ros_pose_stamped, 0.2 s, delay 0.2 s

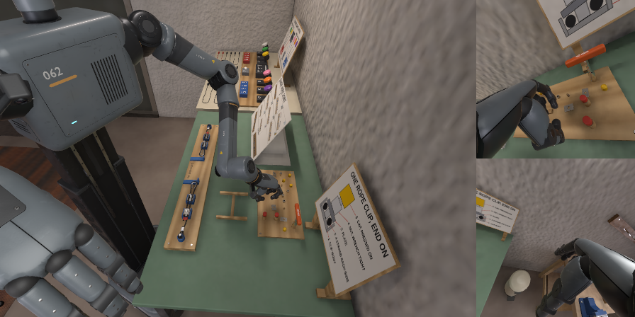R 477 -283 532, 0 0 -100, 100 0 0, 96, tips 17 -13 122, 29 106 123, 6 107 125, -18 107 121. L 515 253 61, -1 0 -100, -63 -78 1, 10, tips 17 -28 107, 26 -65 109, 6 -43 75, -13 -40 67. Base. Camera 671 -300 794, -34 65 -68, 88 47 2
right_pose: {position: {x: 0.4775, y: -0.2827, z: 0.5318}, orientation: {x: -0.707, y: -0.707, z: 0.000, w: 0.000}}
right_gripper: {position: 0.0960}
right_thumb: {thumb_x: 0.0168, thumb_y: -0.0127, thumb_z: 0.1219}
right_index: {index_x: 0.0291, index_y: 0.1060, index_z: 0.1235}
right_middle: {middle_x: 0.0056, middle_y: 0.1070, middle_z: 0.1246}
right_ring: {ring_x: -0.0180, ring_y: 0.1068, ring_z: 0.1211}
left_pose: {position: {x: 0.5154, y: 0.2529, z: 0.0614}, orientation: {x: 0.943, y: -0.333, z: -0.003, w: 0.002}}
left_gripper: {position: 0.0099}
left_thumb: {thumb_x: 0.0172, thumb_y: -0.0277, thumb_z: 0.1073}
left_index: {index_x: 0.0256, index_y: -0.0648, index_z: 0.1086}
left_middle: {middle_x: 0.0056, middle_y: -0.0434, middle_z: 0.0751}
left_ring: {ring_x: -0.0131, ring_y: -0.0399, ring_z: 0.0670}
base: {forward: 0.0000, left: 0.0000, turn_left: 0.000}

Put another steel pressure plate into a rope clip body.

right_pose: {position: {x: 0.4772, y: -0.2828, z: 0.5315}, orientation: {x: -0.707, y: -0.707, z: 0.000, w: 0.000}}
left_pose: {position: {x: 0.5374, y: 0.2698, z: 0.0542}, orientation: {x: 0.946, y: -0.324, z: -0.001, w: -0.001}}
left_gripper: {position: 0.0104}
left_thumb: {thumb_x: 0.0171, thumb_y: -0.0269, thumb_z: 0.1073}
left_index: {index_x: 0.0254, index_y: -0.0649, index_z: 0.1086}
left_middle: {middle_x: 0.0056, middle_y: -0.0435, middle_z: 0.0744}
left_ring: {ring_x: -0.0131, ring_y: -0.0399, ring_z: 0.0671}
base: {forward: 0.0000, left: 0.0001, turn_left: 0.000}
